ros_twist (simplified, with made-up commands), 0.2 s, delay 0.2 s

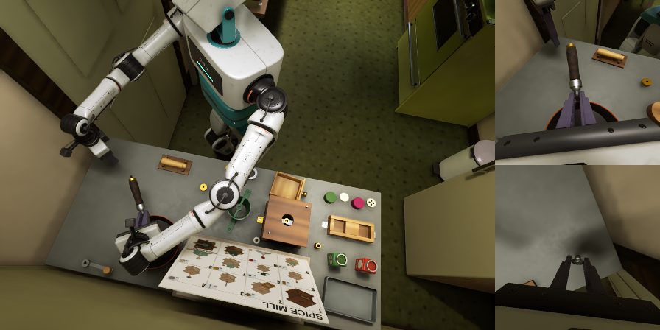R 584 -72 884, -1 0 -100, 16 -99 0, 30. L 580 223 913, -15 -65 -75, -97 23 0, 11. Base. Camera 408 559 1866, -25 -28 -93, -82 57 5

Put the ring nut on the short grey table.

right_twist: {linear: {x: 0.000, y: 0.001, z: -0.044}, angular: {x: 0.00, y: 0.00, z: 0.00}}
right_gripper: {position: 0.000}
left_twist: {linear: {x: 0.000, y: 0.000, z: 0.000}, angular: {x: 0.00, y: 0.00, z: 0.00}}
left_gripper: {position: 0.000}
cmd_vel: {linear: {x: 0.000, y: 0.000}, angular: {z: 0.00}}
